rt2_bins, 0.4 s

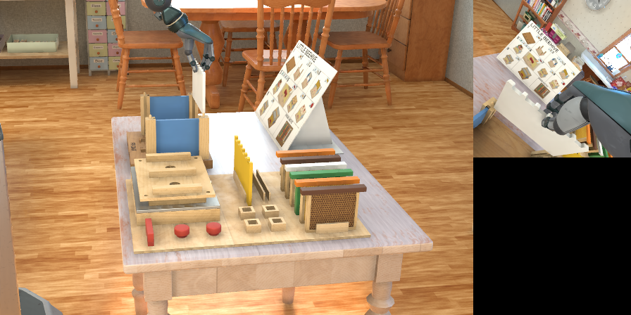R -61 -704 266, -2 -2 -100, -17 -99 2, 2, tips 15 37 124, 23 55 126, 7 55 125. Base. Camera -2022 -47 804, 86 -34 -37, -36 -93 2

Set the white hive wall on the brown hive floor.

0 131 128 124 128 128 128 255 128 128 128 128 128 128 128 128 128 128 128 128
